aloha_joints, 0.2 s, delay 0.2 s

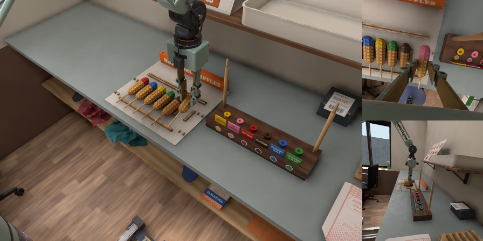R joints 4 47 97 1 38 -7, 835 -54 898, -4 1 -100, 4 -100 -1, 37. Torso joints 154. Camera 252 -576 1622, 48 47 -74, 65 -76 -7
[0.071, 0.825, 1.689, 0.016, 0.668, -0.128, 0.21, 0.154]

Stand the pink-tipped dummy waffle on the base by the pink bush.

[0.106, 0.714, 1.910, -0.096, 0.250, -0.108, 0.19, 0.154]
